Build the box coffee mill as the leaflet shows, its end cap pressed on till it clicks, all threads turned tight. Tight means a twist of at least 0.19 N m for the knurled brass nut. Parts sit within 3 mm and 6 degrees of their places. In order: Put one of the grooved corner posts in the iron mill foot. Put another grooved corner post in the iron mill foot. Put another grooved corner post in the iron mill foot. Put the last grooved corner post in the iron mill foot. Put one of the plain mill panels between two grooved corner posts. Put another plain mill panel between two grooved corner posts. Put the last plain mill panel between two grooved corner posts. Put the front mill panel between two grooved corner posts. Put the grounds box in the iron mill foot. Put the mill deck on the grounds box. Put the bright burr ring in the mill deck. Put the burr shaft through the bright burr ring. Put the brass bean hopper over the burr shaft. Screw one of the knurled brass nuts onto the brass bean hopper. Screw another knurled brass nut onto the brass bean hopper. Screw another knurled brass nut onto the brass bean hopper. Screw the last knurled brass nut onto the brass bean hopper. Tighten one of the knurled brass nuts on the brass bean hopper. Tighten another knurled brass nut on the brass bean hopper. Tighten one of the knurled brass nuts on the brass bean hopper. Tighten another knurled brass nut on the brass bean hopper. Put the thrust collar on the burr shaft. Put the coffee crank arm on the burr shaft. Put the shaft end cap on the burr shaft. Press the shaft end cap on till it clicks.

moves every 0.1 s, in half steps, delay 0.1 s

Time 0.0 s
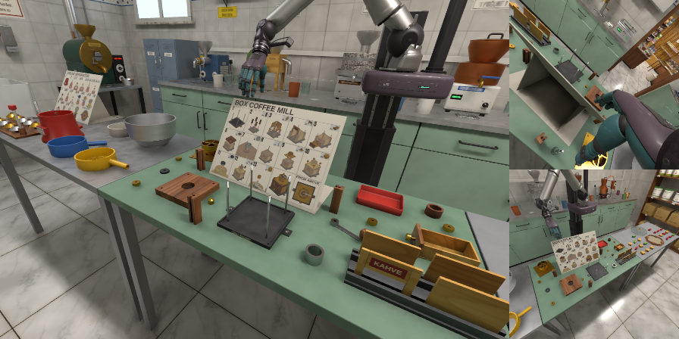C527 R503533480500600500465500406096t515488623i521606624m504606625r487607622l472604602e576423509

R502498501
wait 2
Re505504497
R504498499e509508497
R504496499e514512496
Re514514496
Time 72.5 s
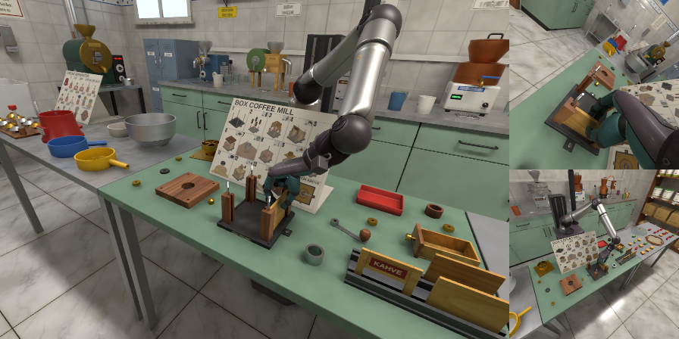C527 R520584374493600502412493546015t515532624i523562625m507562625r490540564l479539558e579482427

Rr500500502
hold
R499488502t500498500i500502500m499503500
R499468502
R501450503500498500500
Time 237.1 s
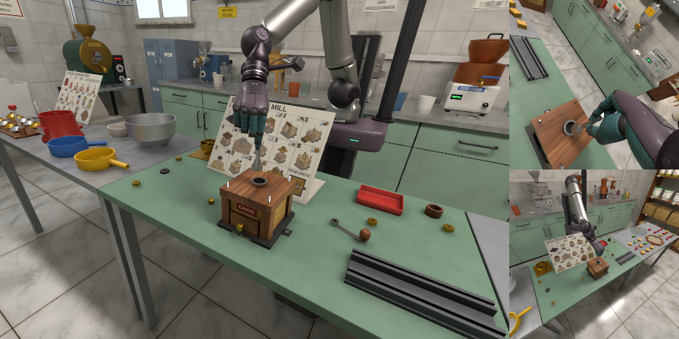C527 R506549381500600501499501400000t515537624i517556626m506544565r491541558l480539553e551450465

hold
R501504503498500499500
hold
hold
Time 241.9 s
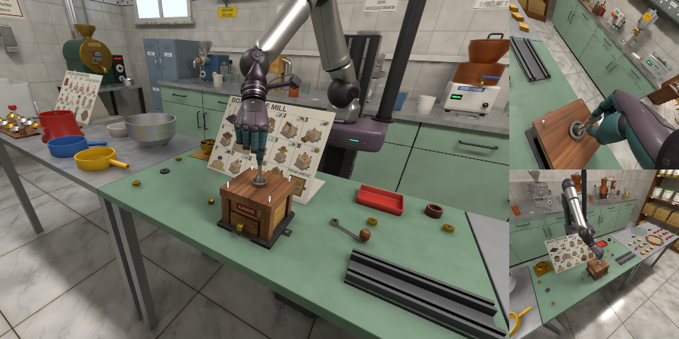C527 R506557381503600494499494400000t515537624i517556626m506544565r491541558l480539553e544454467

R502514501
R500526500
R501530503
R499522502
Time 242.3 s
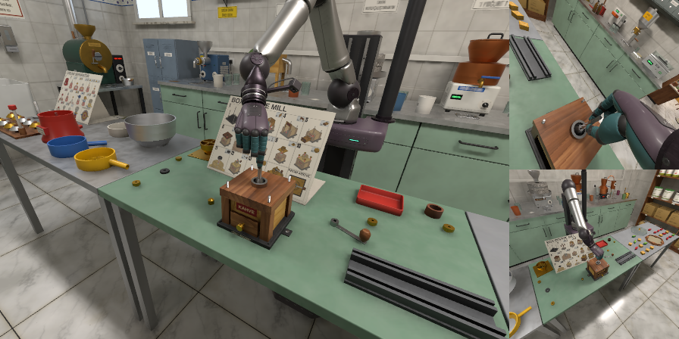C527 R506561380503600494499494400000t515537624i517556626m506544565r491541558l480539553e541455466

R501512503
hold
hold
hold
hold
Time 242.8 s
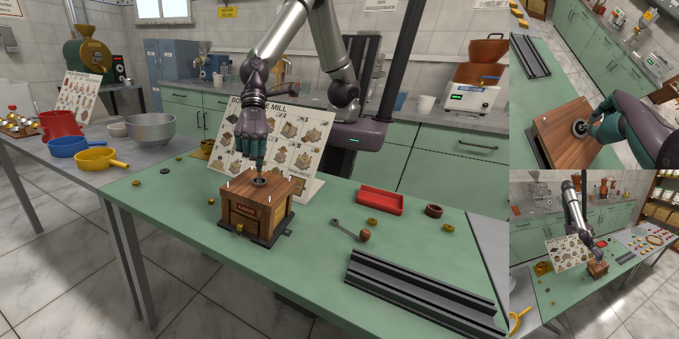C527 R506562381503600494499494400000t515537624i517556626m506544565r491541558l480539553e541455466

R501500503
R501498503
R503496505
hold
R504498506
hold
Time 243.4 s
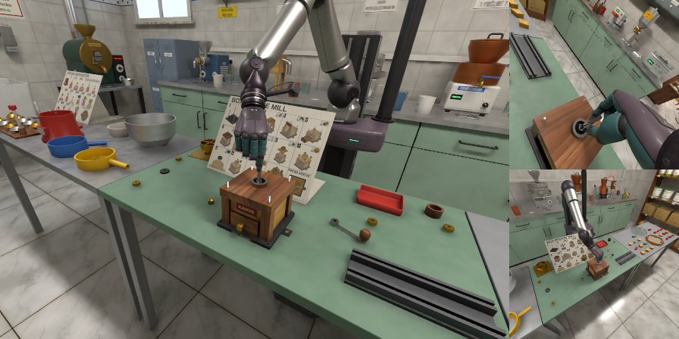C527 R506561381503600494499494400000t515537624i517556626m506544565r491541558l480539553e541455467

R501500503
hold
hold
R501500503
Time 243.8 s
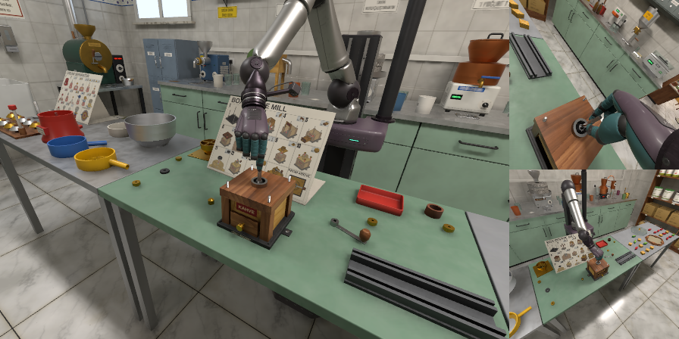C527 R506561381503600494499494400000t515537624i517556626m506544565r491541558l480539553e541455467

Rt501507498i501492498l500499501
Rt500502499i500497499l500500501
Rt500499500i500501500l500501500
Rt500497500i500503500l500501500
Rt500495500i500505500
Rt500491500i499510499m500500502r500500502l500500502
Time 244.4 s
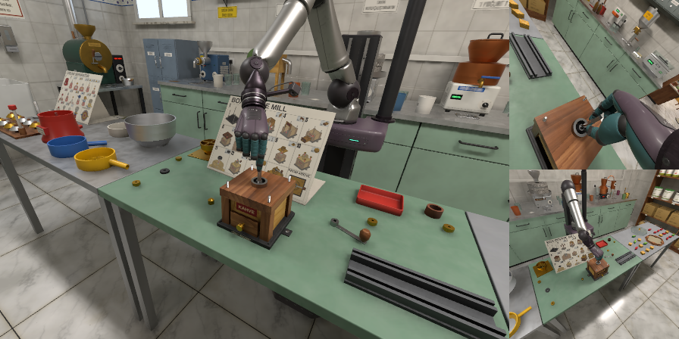C527 R506562381503600494499494400002t515535624i516558626m506544565r490542558l479540553e541455467

R502500501t500494500i498507499
Rm500500507r500499506
Ri499500500l500500502
Rm500500505r500499505
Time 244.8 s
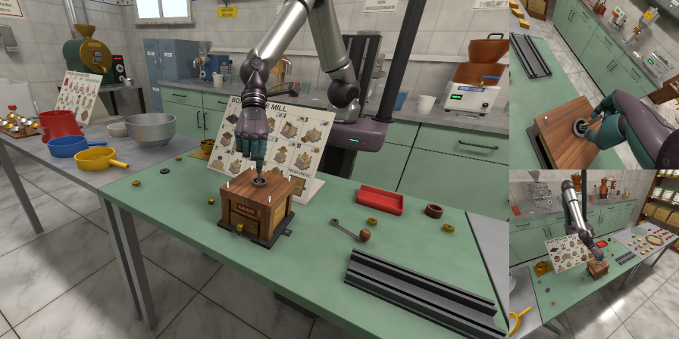C527 R506562381503600494499494400012t515528624i515566625m506543569r491541562l479540555e541455467

Rl500500502
Rm500500502l500500502
hold
Rl500500502
R501494503
R501472503
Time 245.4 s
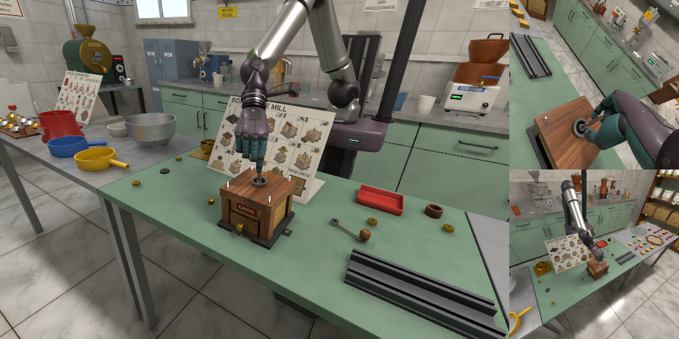C527 R506562381503600494499494400012t515528624i515566625m507543574r491540565l478540559e541455467

R501448503l500499501
R499432502
R499434502
R500454500
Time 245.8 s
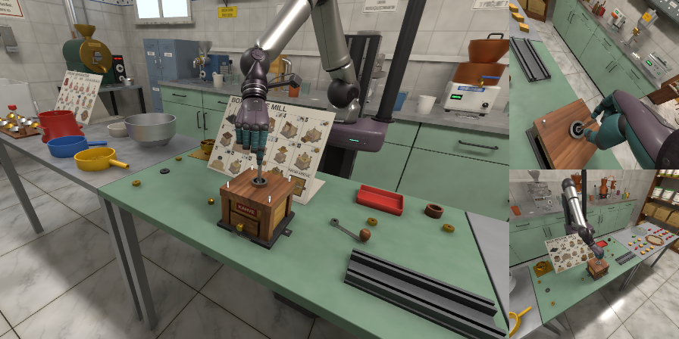C527 R506553381503600494499494400012t515528624i515565625m507543574r491540565l478539560e547452468

R502476501501500498500
hold
Rr499500501
hold
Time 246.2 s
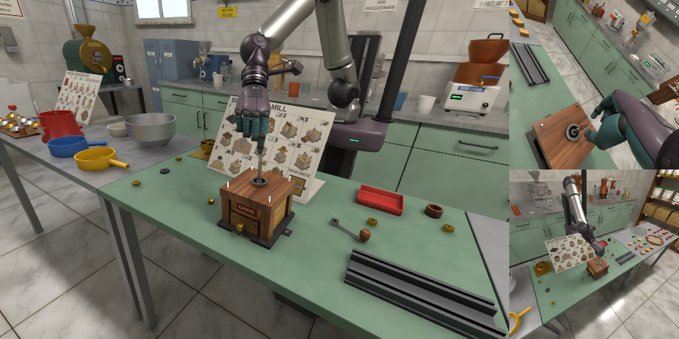C527 R506549381504600495499495400012t515528624i515565625m507543574r490540566l478539560e549451468

hold
Rt500496501i500506501m499500505
Rt500484502i499519502m499505523
Rt500470501i505531501m497528544
Rt500466498i505530498m497551545
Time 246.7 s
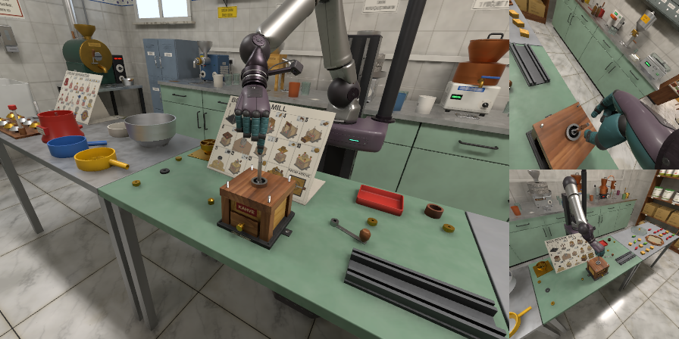C527 R506549381504600495499495400027t515519626i514577627m507544588r490540566l478539560e549451468

Rt501474497i506522497m497555529
Ri506512497m502535508
Rm504519500
hold
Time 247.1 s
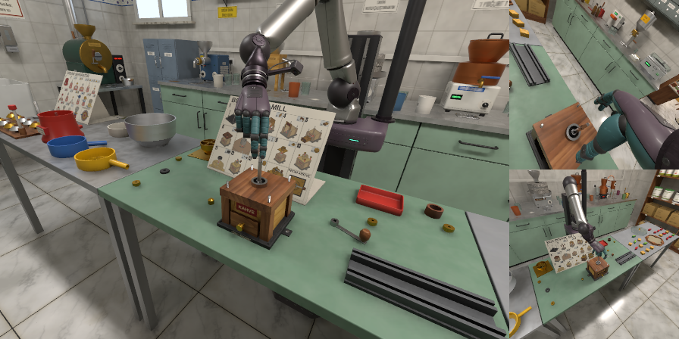C527 R506549381504600495499495400096t515489623i522605624m504600626r490540566l478539560e549451468

R498500506t499500500i501499500m502504500
R485502520t500501500
R470506543
R448512571
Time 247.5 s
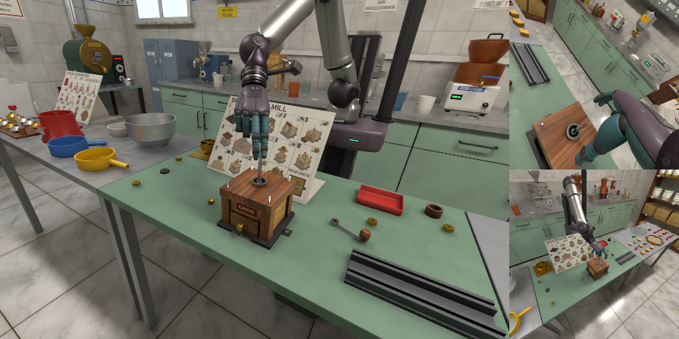C527 R505549383504600495499495400096t515489623i524605624m506606625r490540566l478539560e548451469

R432516594500498500500
R423520610
R419520617501498503500
R419520621501498503500
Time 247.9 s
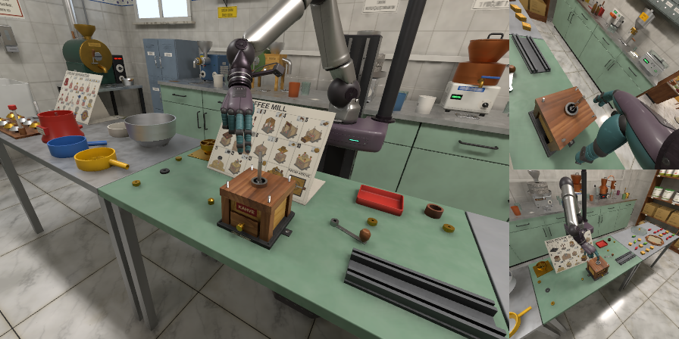C527 R493552399504600494500494400096t515489623i524605624m506606625r490540566l478539560e543453476

R423520624
R424518625502498501500
R426518627502496501500
R430518629504496501500
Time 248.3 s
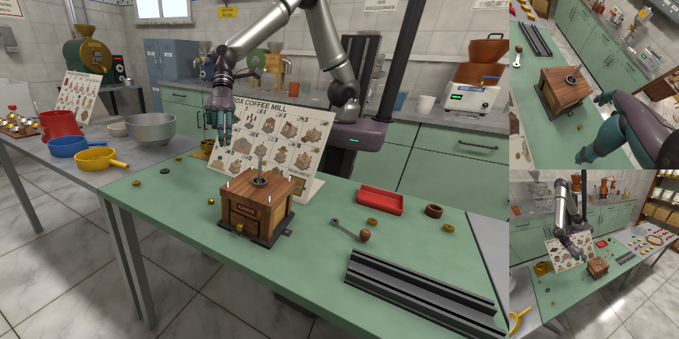C527 R479556420503600495501495400096t515489623i524605624m506606625r490540566l478539560e538456483

R433518630
R435518630504496501500
R439518632
R443522633502496501500
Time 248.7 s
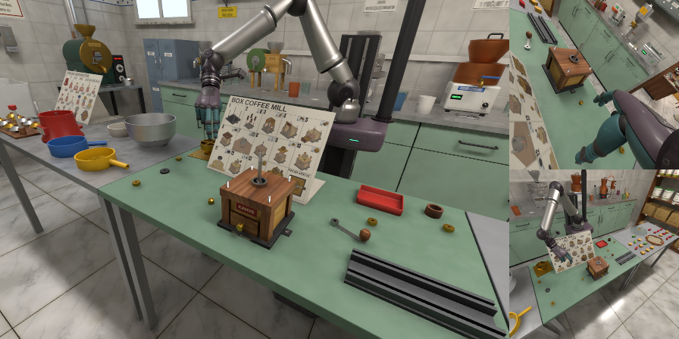C527 R467559443502600497504497400096t515489623i524605624m506606625r490540566l478539560e532461491

R447522634501496503500
R452526636503496503500
R457528635503496503500
R467534636504496501500
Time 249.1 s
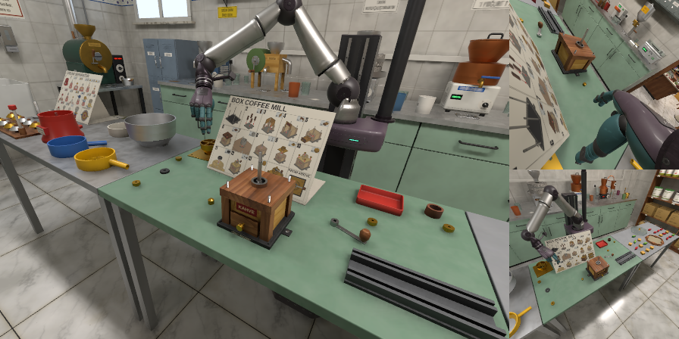C527 R458564467501600498506498400096t515489623i524605624m506606625r490540566l478539560e526468500

R474542634502496501500
R485556625502496501500
R495566608501496503500
R504570573
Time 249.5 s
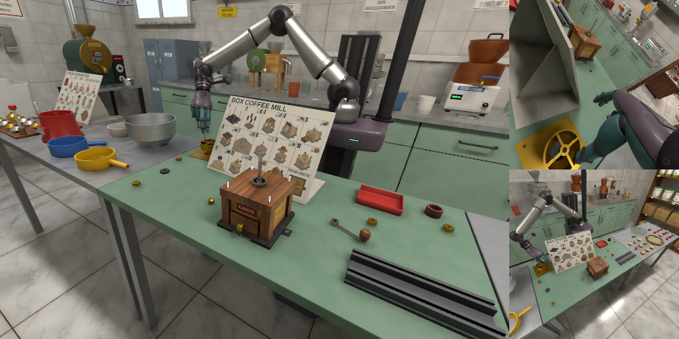C527 R453572489501600499509499400096t515489623i524605624m506606625r490540566l478539560e521477509

R507562538e481532513
R505540512502500501500e485520500
Re493508496
hold
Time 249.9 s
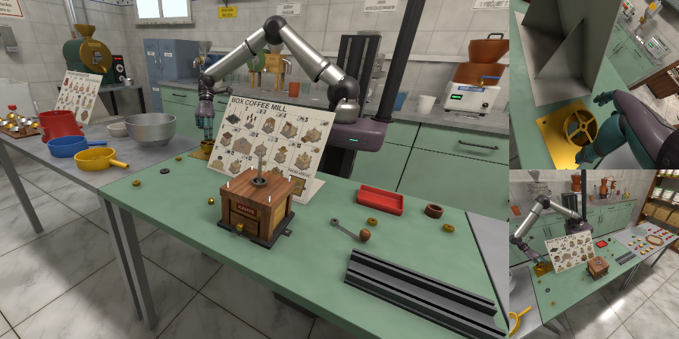C527 R454582497500600499509499400096t515489623i524605624m506606625r490540566l478539560e518481511

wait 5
R503498499
hold
hold
R501500498
hold
hold
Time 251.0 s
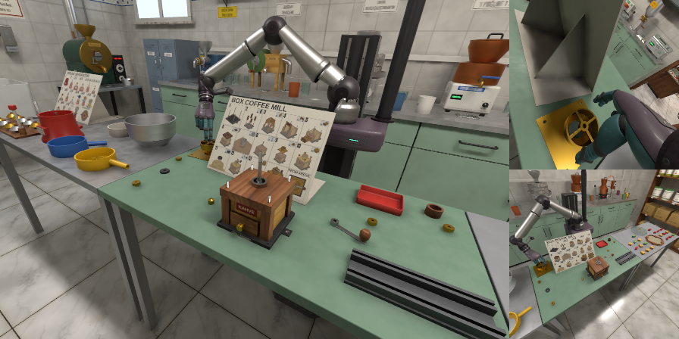C527 R454582496500600500509500400096t515489623i524605624m506606625r490540566l478539560e518481511

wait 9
R502502501
R502520501
R503540499
R503554499
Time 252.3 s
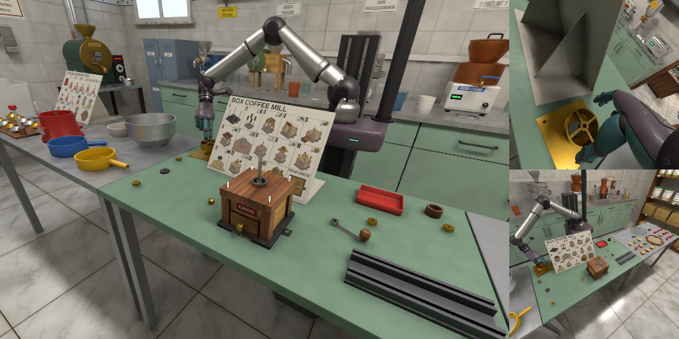C527 R454584497500600500509500400096t515489623i524605624m506606625r490540566l478539560e517482511

R503554499
R502536501
R502518501
hold
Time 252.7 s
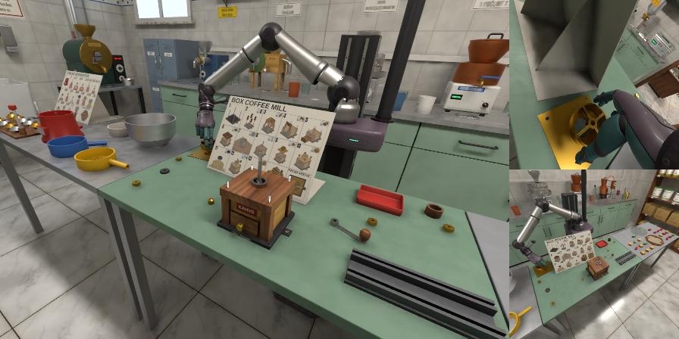C527 R454592496500600500509500400096t515489623i524605624m506606625r490540566l478539560e515486512

hold
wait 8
Rt500510501i500491501m500495500
hold
Rm500495500
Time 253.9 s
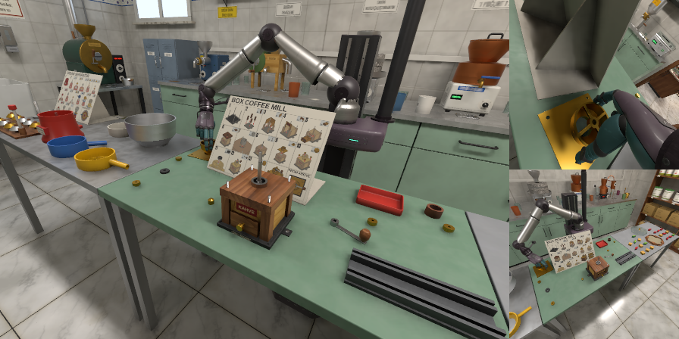C527 R454592497500600500509500400093t516494624i524600625m506603625r490540566l478539560e515487512

Rt499506500i500494500m500495500
Rt499501500i500495500m500495500
Ri500499500m500495500
Rm500495500
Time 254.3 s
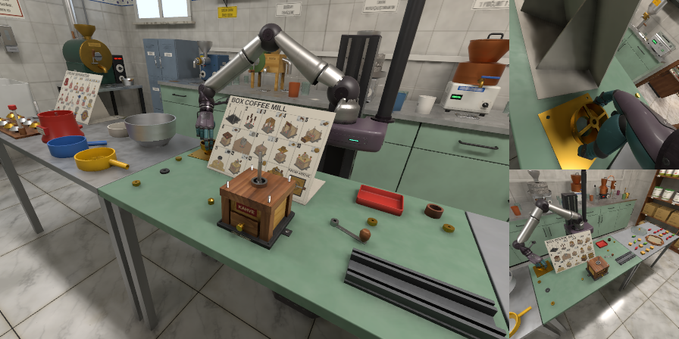C527 R454593496500600500509500400083t515497624i524595625m506595625r490540566l478539560e515487512

Rm500495500
Rm500499500
Rt500518501i499491501m500493500r500500499l501500498
Rt501534499i499483501m500486499r500500497
Rt502546495i498477500m500479498l501501497
Rm500479497r500500497
Rt502543494i498477499m500478497r500500497l501501497
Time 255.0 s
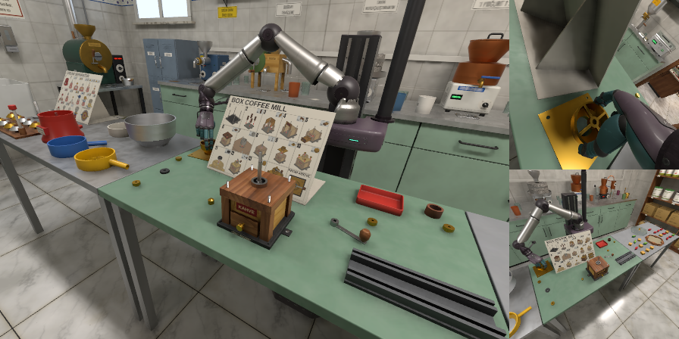C527 R454593497500600500509500400077t515502625i524593625m506594625r490540563l479540557e515487512

hold
Rr500500497l500500498
Rr500501497l500500498
hold
Rl502497501
Rr500500499
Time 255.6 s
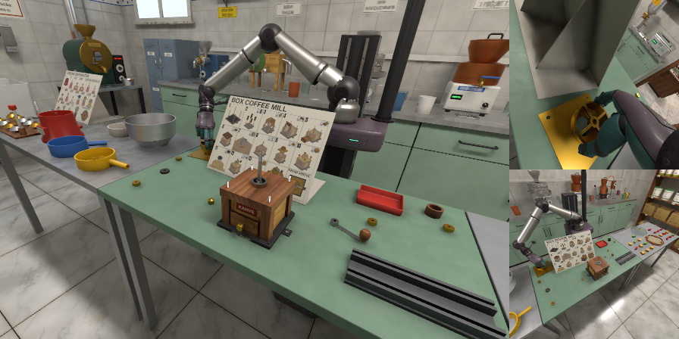C527 R454593497500600500509500400077t515502625i524593625m506594625r490541559l480537555e515487512

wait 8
R501476498
R499450497
R483424495
R468408490
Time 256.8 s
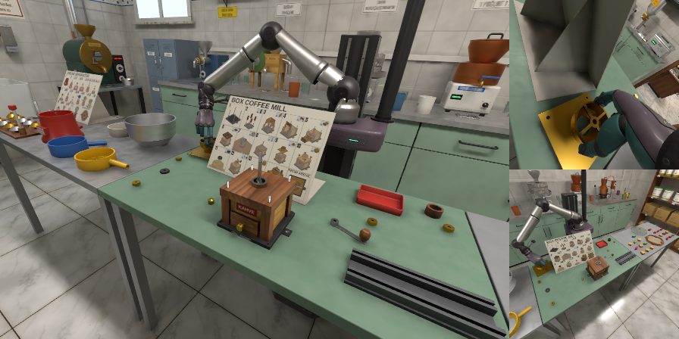C527 R453586496500600500509500400077t515502625i524593625m506594625r490541559l480537555e517484511

R448400473500502500500
R435394454
R437398427
R448404408500502500500
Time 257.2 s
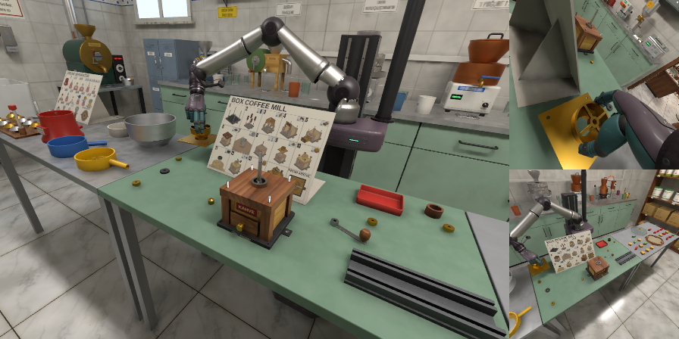C527 R442569489500600500509500400077t515502625i524593625m506594625r490541559l480537555e516482506

R466412390
R483418381500504500500
R504424375
R522432373
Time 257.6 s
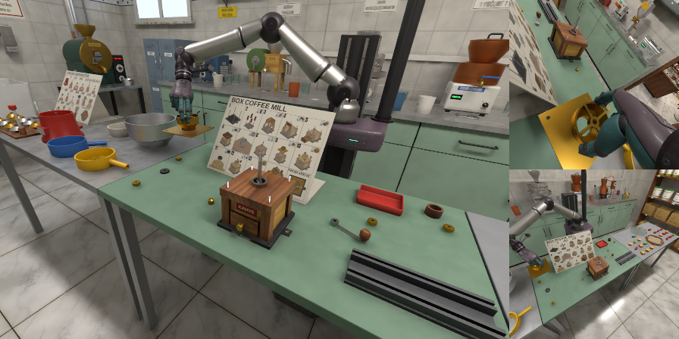C527 R438555469501600500507500400077t515502625i524593625m506594625r490541559l480537555e516478496

R538436374499502502500
R550442375
R562444379499502502500
R570448380500502500500
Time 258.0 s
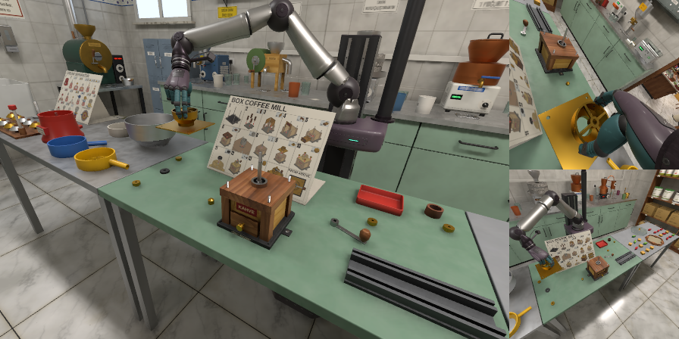C527 R445546447500600500506500400077t515502625i524593625m506594625r490541559l480537555e523468487

R575450383
R581452385500502500500
R586454389
R591456393
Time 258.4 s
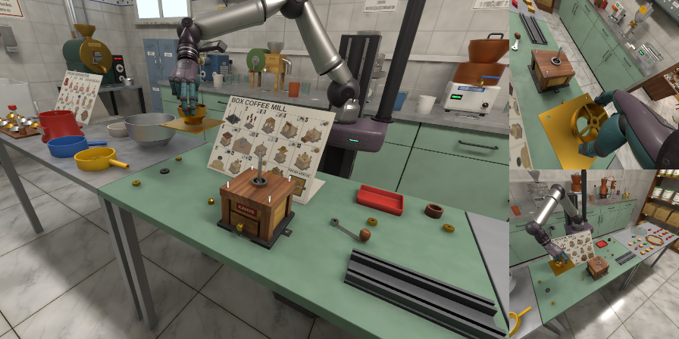C527 R458538427500600501505501400077t515502625i524593625m506594625r490541559l480537555e533459480

R597458394498502499500
R598462397
R602466398500504500500
R605472401
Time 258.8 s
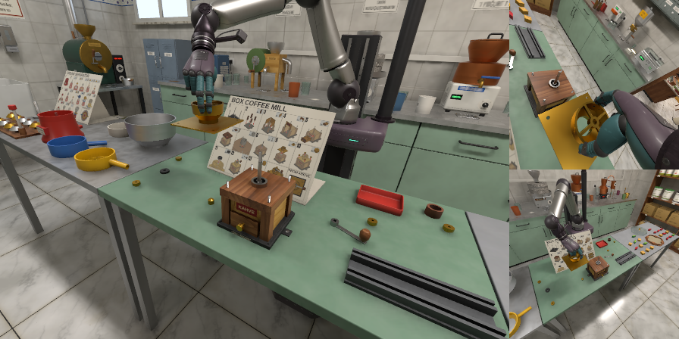C527 R475532408500600500503500400077t515502625i525593625m506594625r490541559l480537555e544453475

R610480405
R613490408498502499500
R614508413
R610528420
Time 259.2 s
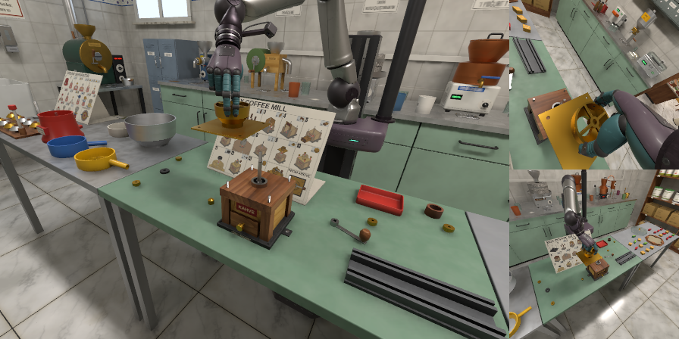C527 R494530391500600500502500400077t515502625i525593625m506594625r490541559l480537555e553449472

R592560437500502500500
R566584456
R539588477
R520572492
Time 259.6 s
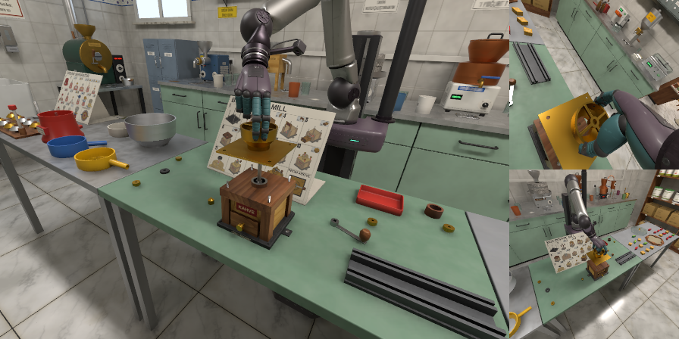C527 R507543381500600501501501400077t515502625i525593625m506594625r490541559l480537555e553449468

R506540500
hold
R501500503
hold
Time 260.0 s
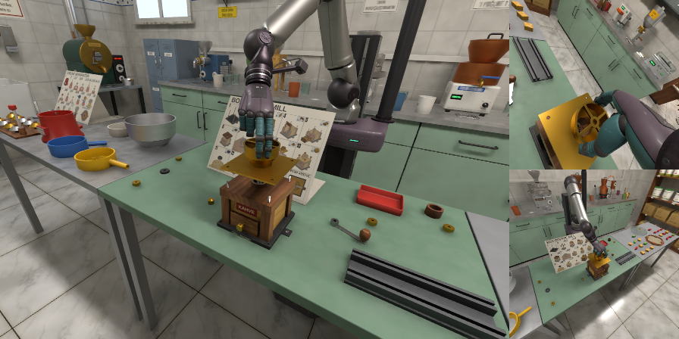C527 R508549381500600500501500400077t515502625i525593625m506594625r490541559l480537555e551450467

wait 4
R499496504
hold
hold
hold
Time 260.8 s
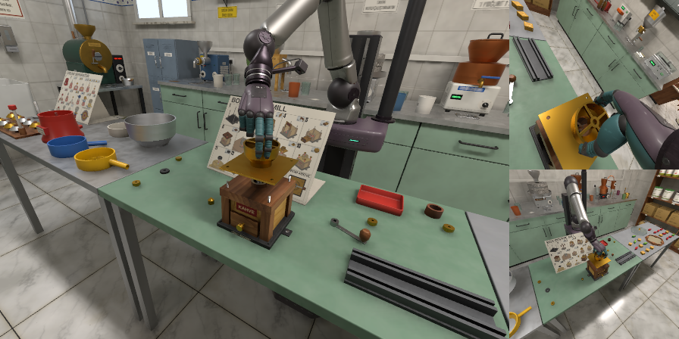C527 R508549381500600500501500400077t515502625i525593625m506594625r490541559l480537555e551450467

R502496501
hold
hold
R501496503
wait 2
R501502504499504502500
R501510504499504504500
R501516504497504503500
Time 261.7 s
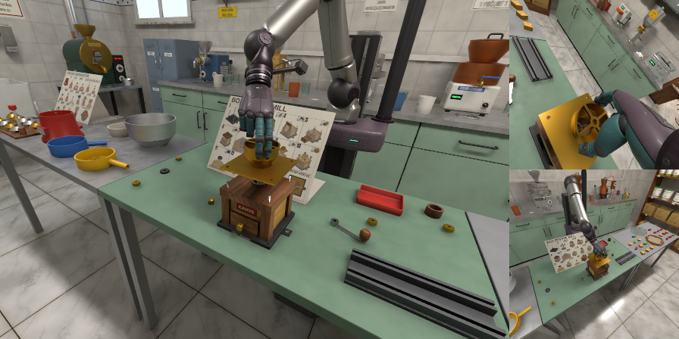C527 R508550382499600500500500400077t515502625i525593625m506594625r490541559l480537555e551450467

R501516503
R501512503
hold
hold
